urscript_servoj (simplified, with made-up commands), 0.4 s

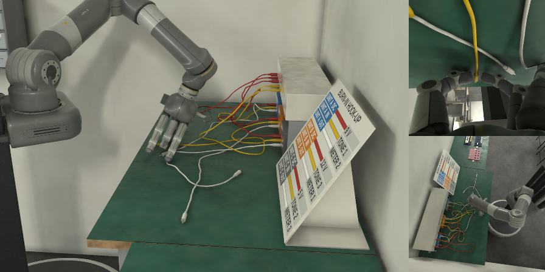R joints -37 60 -69 117 24 93 33, 410 -89 7, -38 16 -91, -53 -85 7, 15, tips 0 -20 158, 30 125 157, 0 18 160, -30 125 157. Torso joints 677. Base. Camera -120 -1391 560, 43 83 -35, 89 -46 0
servoj([-0.6501, 1.0525, -1.2113, 2.0439, 0.4200, 1.6280, 0.5691])
rq_move(229)
set_thumb([0.000, -0.020, 0.158])
set_index([0.030, 0.125, 0.157])
set_middle([0.000, 0.018, 0.160])
set_ring([-0.030, 0.125, 0.157])
set_torso([0.677])
set_base([0.000, 0.000, 0.0000])

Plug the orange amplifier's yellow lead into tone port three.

servoj([-0.6491, 1.0547, -1.2093, 2.0444, 0.4236, 1.6254, 0.5683])
rq_move(233)
set_thumb([0.000, -0.019, 0.158])
set_middle([0.000, 0.016, 0.160])
set_base([0.000, 0.000, -0.0003])
